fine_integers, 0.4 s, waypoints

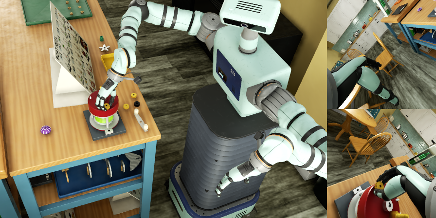R 583 -73 155, -1 0 -100, 94 33 -1, 17, tips 13 27 103, 21 56 105, 5 58 105. L 356 449 248, 0 0 -100, -100 0 0, 81, tips 13 10 103, 18 -89 104, 3 -90 105. Base. Camera 842 876 1188, -32 -61 -73, -92 39 8
58343,-7283,15500,-18137,-25530,132,1677,1265,2718,10342,2060,5551,10494,541,5760,10503,35619,44873,24816,22206,-22182,-5,8060,1269,1032,10331,1783,-8902,10426,343,-8951,10525,0,0,0

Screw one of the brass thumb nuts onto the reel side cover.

58413,-7152,15556,-27956,-14274,-3,176,1485,4497,9657,1863,4538,10187,541,4660,10103,35601,44854,24834,22212,-22192,-8,8060,1269,1032,10331,1783,-8902,10426,343,-8951,10525,-6,-13,-3
